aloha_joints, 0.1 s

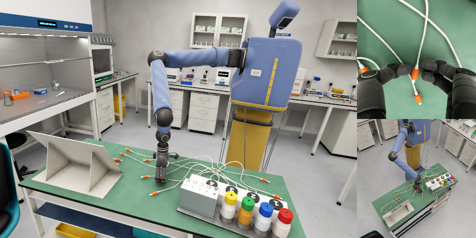R joints 89 47 -122 86 -57 1 113, 786 -424 7, 0 1 -100, 95 30 0, 24, tips 0 -24 158, 15 23 160, -15 22 160. Torso joints 920. Base. Camera 1560 -61 718, -86 -32 -38, -37 93 6
[1.556, 0.813, -2.130, 1.510, -0.994, 0.025, 1.971, 0.16, 0.000, -0.024, 0.158, 0.015, 0.023, 0.160, -0.015, 0.022, 0.160, 0.920, 0.000, 0.000, 0.000]

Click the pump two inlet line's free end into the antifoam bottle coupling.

[1.558, 0.817, -2.130, 1.511, -0.995, 0.026, 1.968, 0.10, 0.000, -0.019, 0.158, 0.015, 0.018, 0.160, -0.015, 0.018, 0.160, 0.920, 0.000, 0.000, 0.000]
